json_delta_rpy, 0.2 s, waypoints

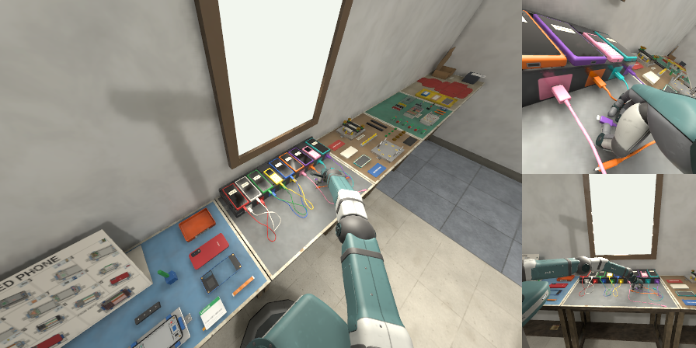R 653 533 -4, -9 22 -97, 92 38 1, 7, tips 18 31 106, 18 63 108, 6 43 74. Base. Head 52 50. Camera -13 233 825, 40 51 -77, 79 -62 0

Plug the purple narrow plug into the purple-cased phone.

{"arm": {"position": {"x": 0.0, "y": 0.2, "z": -4.2}, "rotation": {"roll": -0.1, "pitch": 0.0, "yaw": -0.1}, "grip": 0.01, "thumb": {"thumb_x": 0.0, "thumb_y": 4.5, "thumb_z": 0.0}, "index": {"index_x": 0.9, "index_y": -4.2, "index_z": -0.1}, "middle": {"middle_x": -0.1, "middle_y": 0.2, "middle_z": -0.7}}}
